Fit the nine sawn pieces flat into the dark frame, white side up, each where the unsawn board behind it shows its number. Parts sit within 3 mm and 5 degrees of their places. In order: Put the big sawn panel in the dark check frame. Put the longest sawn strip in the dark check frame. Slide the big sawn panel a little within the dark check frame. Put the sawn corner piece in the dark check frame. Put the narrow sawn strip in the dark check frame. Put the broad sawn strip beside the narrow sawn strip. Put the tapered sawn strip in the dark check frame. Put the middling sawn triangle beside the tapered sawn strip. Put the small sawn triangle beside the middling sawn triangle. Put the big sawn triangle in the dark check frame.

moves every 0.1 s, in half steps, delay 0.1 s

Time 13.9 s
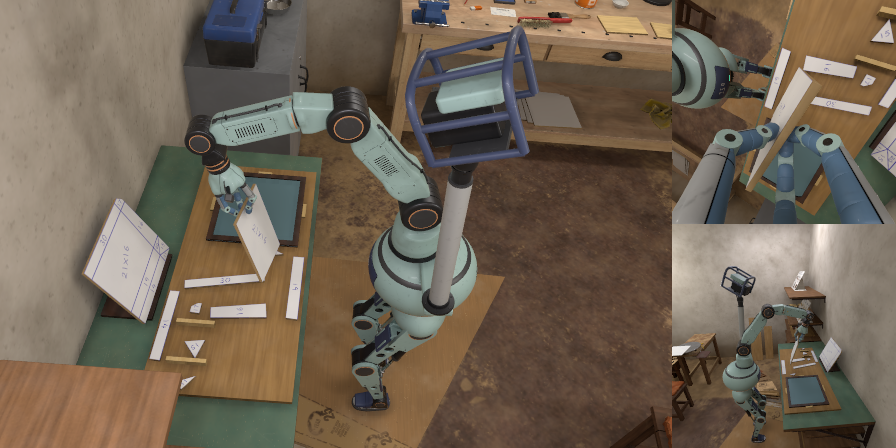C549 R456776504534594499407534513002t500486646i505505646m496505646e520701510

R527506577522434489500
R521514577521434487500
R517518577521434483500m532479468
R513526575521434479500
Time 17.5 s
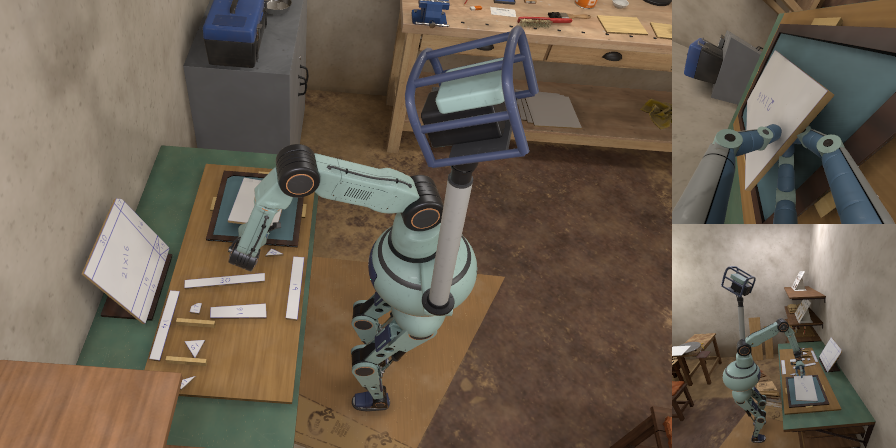C549 R456844546504546589498589454003t500488644i505507646m495507647e490738498

hold
R500502500i469478468m532478467
R500510498498502500500t500517490i478483479m523483478
R500516496500504500500t500502498i498495494m503495493
R500514498498502500500t500490502i513504500m487504499
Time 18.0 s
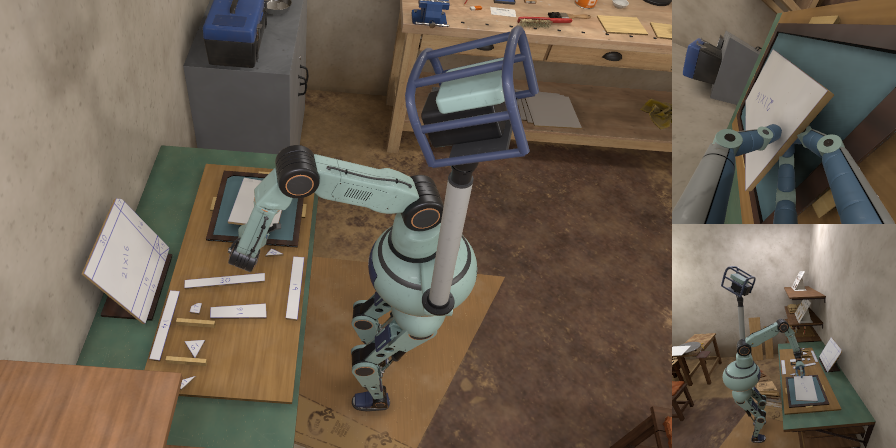C549 R456846546505546589497589454004t500488644i506508646m495507646e490740498

R500510500494500500500t500488503i515505501m485505501
R500506498488500501500t500489503i516504502m484504502
R500504496482500501500t500496501i512503501m489503501
R500502492474500501500m493501500
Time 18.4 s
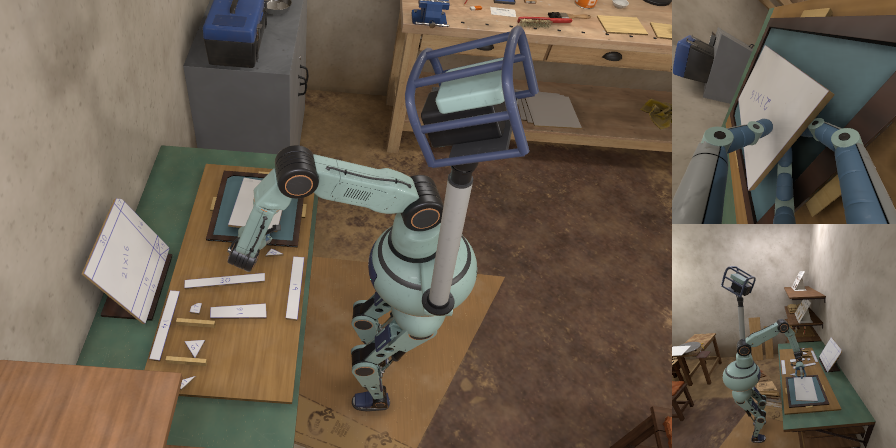C549 R455848545505553585497585447034t500475647i522512647m478512647e490737499

R501498488468500501500t500501500
R501498486466500501500t500501500i501501500
R499498486468500501500m500501501
R497498486476500501500i498501500m502501501
